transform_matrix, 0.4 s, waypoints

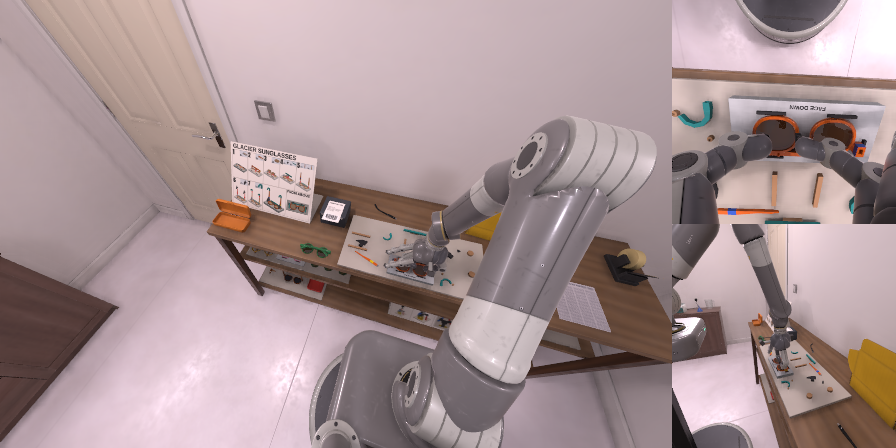R 495 -9 54, 0 0 -100, -1 100 0, 23, tips 0 -24 157, 30 122 160, 0 22 160, -30 125 156. Base. Camera 11 179 869, 58 18 -80, 30 -96 0
matrix: -1.000 -0.005 0.002 0.495 -0.005 1.000 0.002 -0.009 -0.002 0.002 -1.000 0.054; gripper: 0.023; thumb: 0.000 -0.024 0.157; index: 0.030 0.122 0.160; middle: 0.000 0.022 0.160; ring: -0.030 0.125 0.156
base: 0.000 0.000 0.000

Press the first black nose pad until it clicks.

matrix: -1.000 -0.006 0.003 0.495 -0.006 1.000 -0.001 -0.009 -0.003 -0.001 -1.000 0.042; thumb: 0.000 -0.024 0.158; index: 0.030 0.125 0.157; ring: -0.030 0.124 0.157
